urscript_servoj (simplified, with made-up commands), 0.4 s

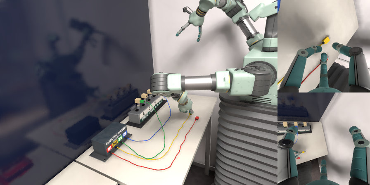R joints 145 18 -95 97 -135 137 -46, 471 -114 564, 65 -35 -68, -45 -89 3, 142, tips 0 -82 147, 71 41 147, -71 41 147. L joints 93 31 -125 118 -125 22 15, 423 -4 59, 9 -66 -75, 10 -74 66, 26, tips 0 35 147, 12 -7 146, -12 -7 147. Torso joints 410. Base. Camera -29 975 630, 63 -69 -36, -76 -64 -11
right: servoj([2.5294, 0.3093, -1.6543, 1.7000, -2.3643, 2.3902, -0.7990])
right: rq_move(0)
right: set_thumb([0.000, -0.082, 0.147])
right: set_index([0.071, 0.041, 0.147])
right: set_middle([-0.071, 0.041, 0.147])
left: servoj([1.6302, 0.5443, -2.1857, 2.0528, -2.1872, 0.3770, 0.2584])
left: rq_move(208)
left: set_thumb([0.000, 0.035, 0.147])
left: set_index([0.012, -0.007, 0.146])
left: set_middle([-0.012, -0.007, 0.147])
set_torso([0.410])
set_base([0.000, 0.000, 0.0000])

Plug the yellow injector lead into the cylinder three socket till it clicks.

left: servoj([1.5543, 0.5033, -2.1454, 2.0013, -2.2459, 0.4047, 0.2775])
left: rq_move(207)
left: set_thumb([0.000, 0.036, 0.147])
left: set_middle([-0.013, -0.006, 0.147])
set_base([0.000, 0.000, -0.0001])
